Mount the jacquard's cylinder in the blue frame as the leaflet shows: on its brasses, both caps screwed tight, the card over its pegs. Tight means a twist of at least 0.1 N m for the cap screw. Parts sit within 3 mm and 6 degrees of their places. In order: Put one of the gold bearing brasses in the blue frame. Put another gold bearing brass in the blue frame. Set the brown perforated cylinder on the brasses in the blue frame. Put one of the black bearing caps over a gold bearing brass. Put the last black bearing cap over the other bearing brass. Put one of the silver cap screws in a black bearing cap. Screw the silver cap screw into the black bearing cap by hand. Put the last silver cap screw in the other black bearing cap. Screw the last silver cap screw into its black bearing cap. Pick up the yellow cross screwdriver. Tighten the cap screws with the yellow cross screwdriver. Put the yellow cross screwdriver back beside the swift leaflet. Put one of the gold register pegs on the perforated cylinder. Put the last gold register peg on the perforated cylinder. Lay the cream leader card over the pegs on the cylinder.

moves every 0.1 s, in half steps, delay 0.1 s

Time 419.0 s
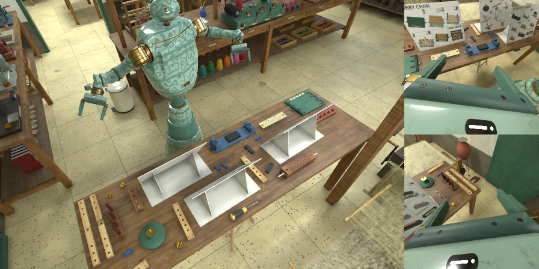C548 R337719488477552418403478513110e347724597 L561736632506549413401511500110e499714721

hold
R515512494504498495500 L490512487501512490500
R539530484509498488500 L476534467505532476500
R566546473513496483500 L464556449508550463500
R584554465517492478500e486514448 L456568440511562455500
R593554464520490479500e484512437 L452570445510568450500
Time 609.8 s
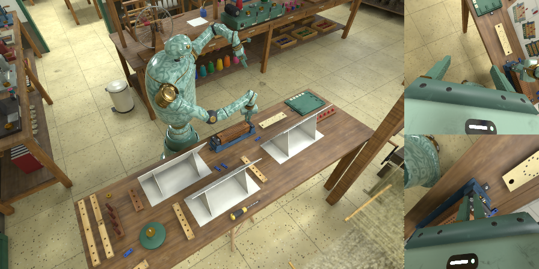C548 R569803551501600501599499511010e503763522 L570738629546589495488500401092e516702699

R498498501500374500500
R497498499500372500500
R499498498500374500500
R499500498498376501500
R500500500498378501500
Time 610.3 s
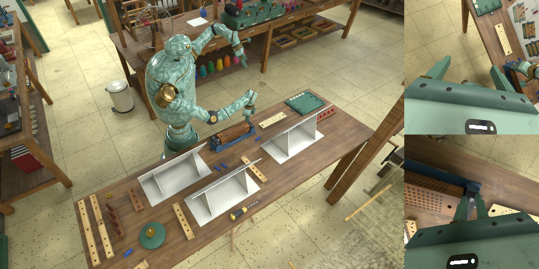C548 R568803551501600501537498593019e504761519 L570738629546589495488500401092e516702699

R500498500500376500500
R499498498500376500500
R499500498500376500500
R498500501500376500500
R498498501500376500500
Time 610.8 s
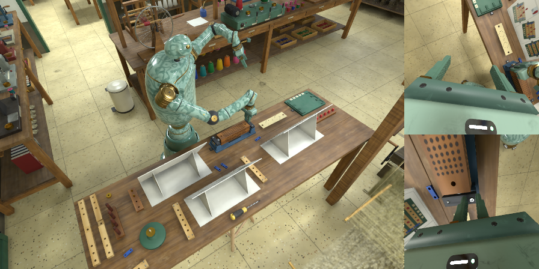C548 R568803551501600500434500575019e505760517 L570738629546589495487500401092e516702699

R500498500500378500500
R500498500499378498500
R500500500499376498500
R499500498500376500500
R499500498500378500500
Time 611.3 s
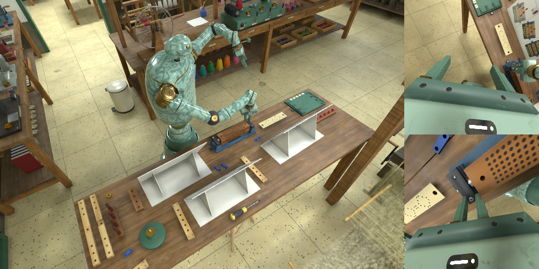C548 R568803551502600501404502473019e505759516 L570738629546589495488500401092e516702699

R500498500500376500500
R498498501500376500500
R498498501500376500500
R500500500499384498500
R500500500499426498500
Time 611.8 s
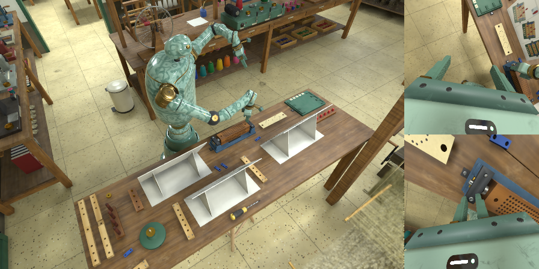C548 R568803551501600501482501402019e505758515 L570738629546589495488500401092e516702699

R499498498500472500500
hold
hold
R500500500
hold
R498500501500526500488
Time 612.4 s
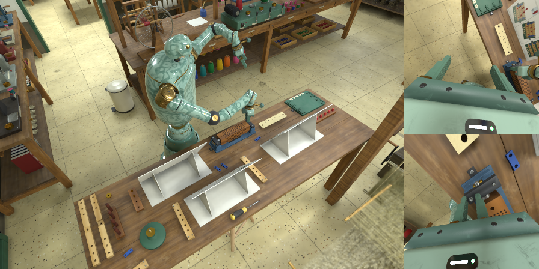C548 R568803551501600501514501401019e506758514 L570738629546589495488500401092e516702699

R498498501500574500500
R500500500500610500500
R500500500500622500500
R500500500500622500500
R499500498500624500500
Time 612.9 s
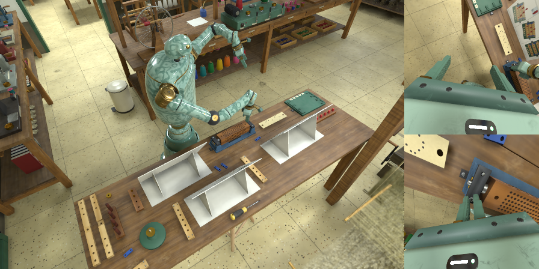C548 R568803551501600501449501414010e506758515 L570738629546589495488500401092e516702699

R497500499500624500500
R497500499500624500500e496508509
R497500499500622500500
R497500499500624500500
R497500499500624500500
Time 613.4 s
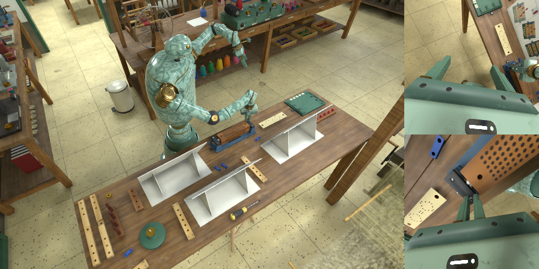C548 R569803551501600501400501507010e505759516 L570738629546589495488500401092e516702699

R497500499500626500500
R497500499500624500500
R497500499501624502500
R498500501501624502500
R498500501500624500500
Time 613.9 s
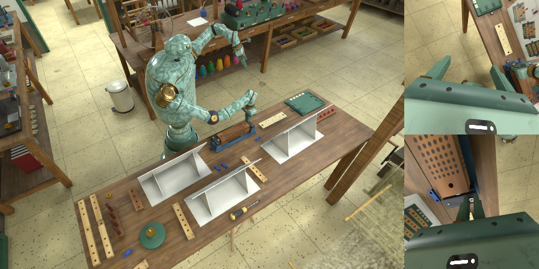C548 R569803551501600500462500593010e504760518 L570738629546589495488500401092e516702699

R498500501500624500500
R498500501502624499500
R497500502502622499500
R497500502500624500500
R497498502501624502500
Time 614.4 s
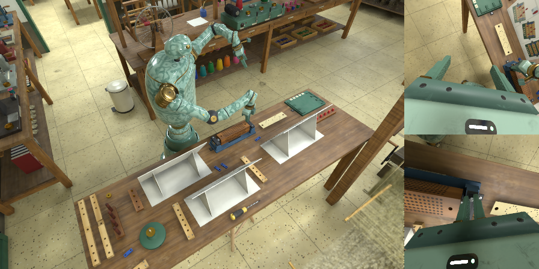C548 R569803551501600501566499575010e503762520 L570738629546589495487500401092e516702699

R497498502502622499500
R498498501502570499510
R498498501500476500509
R498500501500404500500
R498500501500378500500
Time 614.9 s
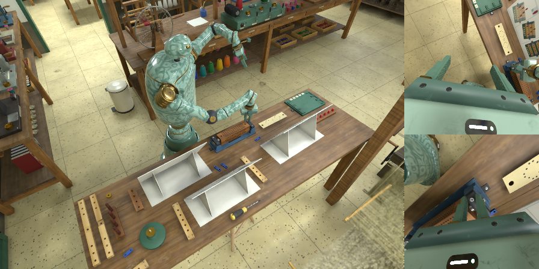C548 R568803551501600501598499519019e503763522 L570738629546589495488500401092e516702699

R499500498500376500500
R499500498500376500500
R499500498500376500500
R500500500500376500500
R502500499500376500500
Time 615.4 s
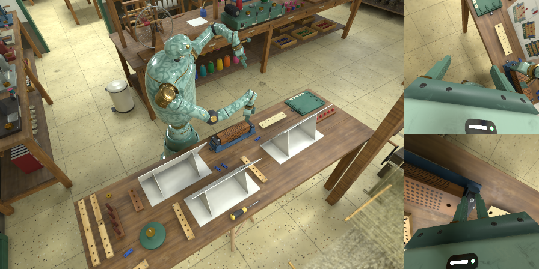C548 R568803551501600501527499596019e504761519 L570738629546589495487500401092e516702699

R500500500500376500500
R499500498500376500500
R500500500500376500500
R500500500500378500500
R500500500499376498500
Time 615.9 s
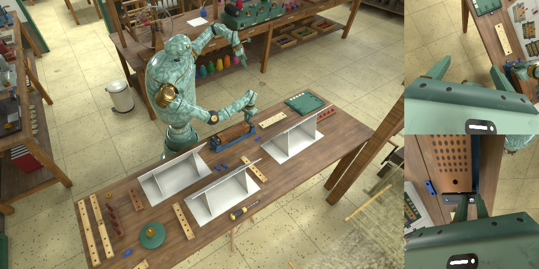C548 R568803551501600501426500567019e505760517 L570738629546589495488500401092e516702699

R500500500499376498500
R500500500499376498500
R499500498500376500500
R499500498498376501500
R499500498500376500500
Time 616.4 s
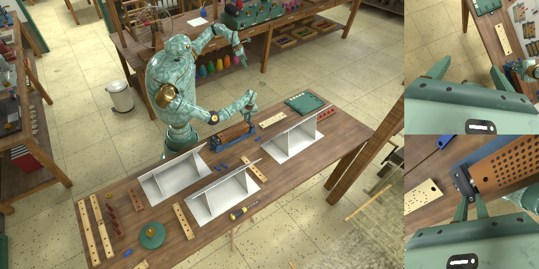C548 R568803551502600501407502463019e505759516 L570738629546589495488500401092e516702699

R500500500499376498500
R500500500499376498500
R500500500500376500500
R499500498500402500500
R500500500500450500500
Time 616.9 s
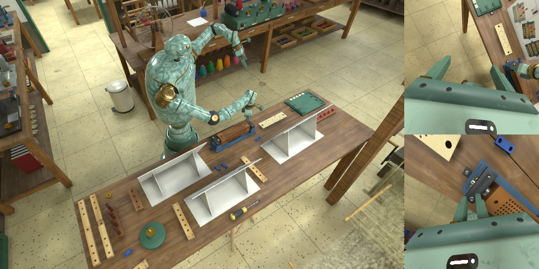C548 R568803551501600501492501400019e506758515 L570738629546588495488500401092e516702699

hold
hold
hold
R500500500502550499481
R500500500502598499500
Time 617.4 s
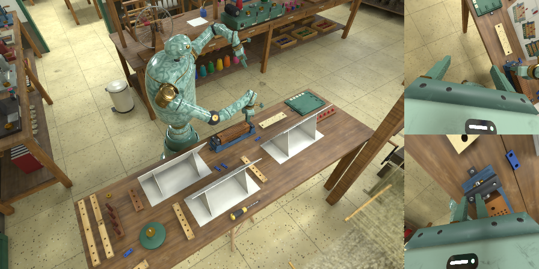C548 R568803551501600501514501401019e506757514 L570738629546589495488500401092e516702699

R500500500500622500500
R500500500500618500500
R499500498500592500500
R499500498500562500500
R499500498500546500500
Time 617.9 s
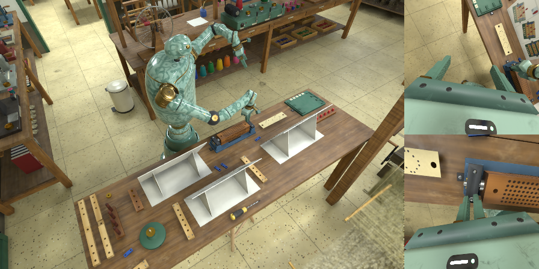C548 R568803551502600501431502428010e505758515 L570738629546589495488500401092e516702699

R499500498500540500500
R499500498500540500500
R499500498500540500500
R500500500500484500500
hold
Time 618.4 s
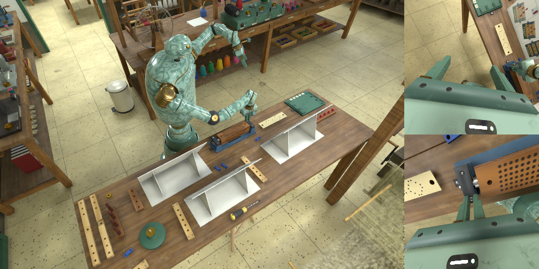C548 R568803551501600501408502460009e505758515 L570738630546589495488500401092e516702699

hold
hold
hold
R499500498500544500500
R499500498500586500500
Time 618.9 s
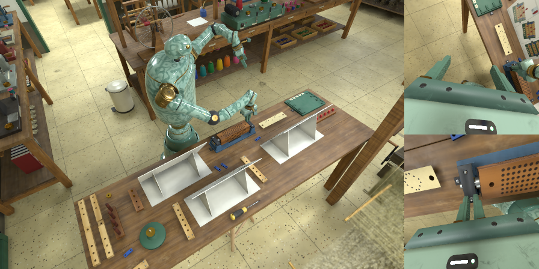C548 R568803551501600501414502450009e505758515 L570738629546589495487500401092e516702699

R499498498500606500500
R499498498500608500500
R497498499500608500500
R497498499500608500500
R498498501500608500500
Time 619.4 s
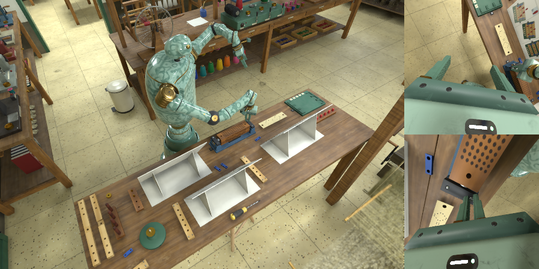C548 R569803551502600501409501541010e505759516 L570738629546589495488500401092e516702699

R498498501501608502500
R498498501501608502500
R497498499502608499500
R498498501502606499500
R498498501500600500500
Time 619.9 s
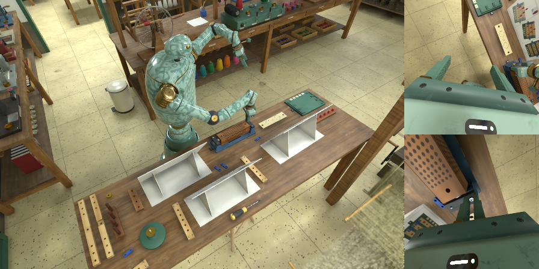C548 R569803551502600501482499598009e505759517 L570738629546589495487500401092e516702699

R498498501501566502500
R498498501500526500510
hold
hold
hold
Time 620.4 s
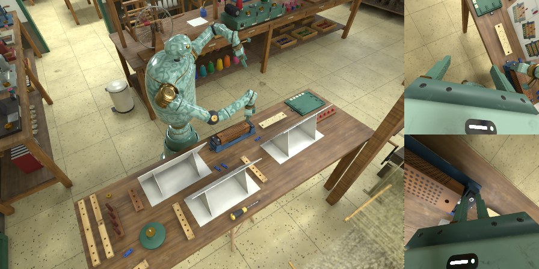C548 R568803552501600501521499598019e504760518 L570738629546589495487500401092e516702699

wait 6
R497500499
R495500499
R494500497
hold
R496498498
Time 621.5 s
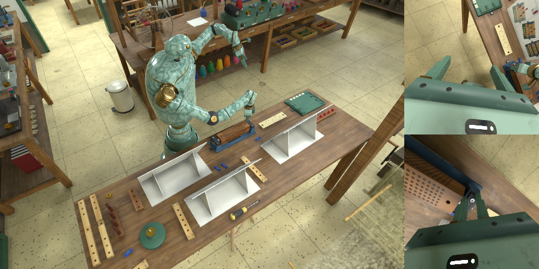C548 R568803551501600501521499598019e504760517 L570738629546589495488500401092e516702699

hold
hold
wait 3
R496498498500500500503
hold
R496500498
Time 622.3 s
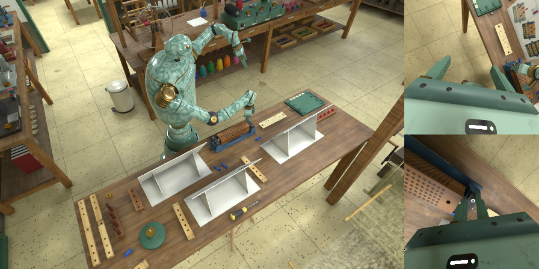C548 R567803551501600501521499598021e504761516 L570738629546589495488500401092e516702699

hold
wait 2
R500492500
R502482499
R499460494
R491442484500502496500
